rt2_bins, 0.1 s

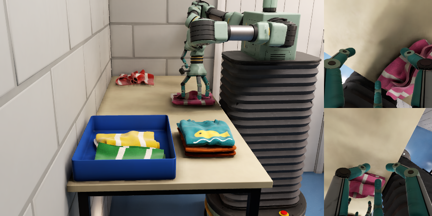R 339 -237 149, -1 0 -100, -97 25 1, 43, tips 0 -29 147, 25 15 146, -25 15 146. L 370 77 72, 0 18 -98, 87 -48 -9, 116, tips 0 66 147, 57 -33 147, -57 -33 147. Base. Camera 660 1574 506, -8 -95 -31, -100 8 1

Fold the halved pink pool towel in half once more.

0 128 128 128 128 128 128 178 128 128 128 128 128 128 128 128 128 128 126 126 128 128 128 47 128 128 128 128 128 128 128 128 128 128 128 128
